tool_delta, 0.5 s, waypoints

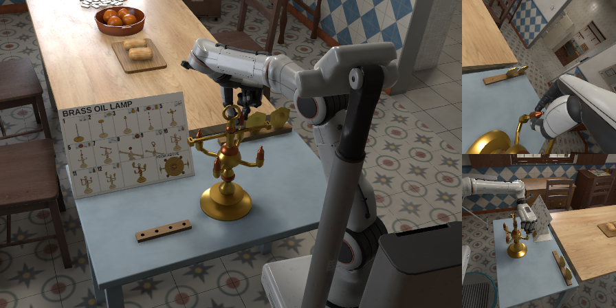R 81 938 1396, 15 98 -11, 68 -2 73, 6, tips 22 47 176, 22 84 178, 9 64 89, -15 61 80, -31 60 73. Camera 1975, 3 62 79, 100 -5 0

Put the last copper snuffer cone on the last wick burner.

R500501508500500500494t500508497i501492497m500500500r500500500l501499500
